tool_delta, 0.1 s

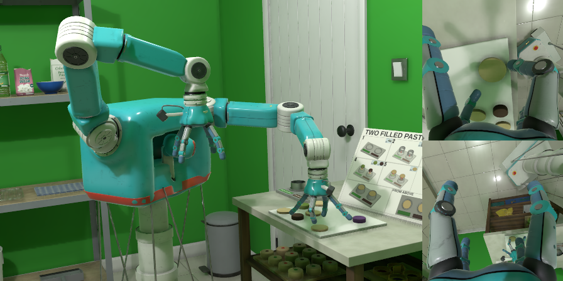R -45 228 1327, 0 100 0, 54 0 84, 126, tips 0 -73 123, 72 0 123, 0 72 123, -72 0 123. L 308 484 1554, 1 100 0, -54 0 -84, 62, tips 0 38 119, 95 0 110, 0 -38 118, -91 0 113. Base. Camera 531, -1 14 99, 100 5 0

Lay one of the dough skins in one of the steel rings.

R500500500 L501499509500500500501t500500500i502500499m500500500r498500498 B500500500
